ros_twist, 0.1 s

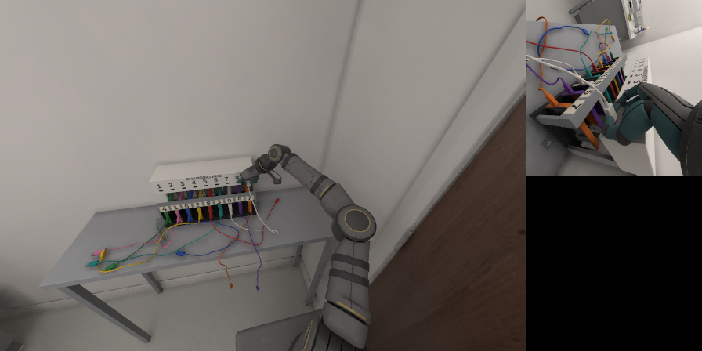R 615 83 1033, 44 2 -90, 3 100 3, 5, tips 16 26 91, 16 50 91, 5 38 53. Base. Camera 24 140 1503, 79 -17 -59, -21 -98 0

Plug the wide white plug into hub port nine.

twist: {linear: {x: 0.000, y: 0.000, z: 0.000}, angular: {x: 0.00, y: 0.00, z: 0.00}}
gripper: {position: 0.000}
thumb: {thumb_x: 0.000, thumb_y: 0.000, thumb_z: 0.000}
index: {index_x: 0.000, index_y: 0.000, index_z: 0.000}
middle: {middle_x: 0.000, middle_y: 0.000, middle_z: 0.000}
cmd_vel: {linear: {x: 0.000, y: 0.000}, angular: {z: 0.00}}
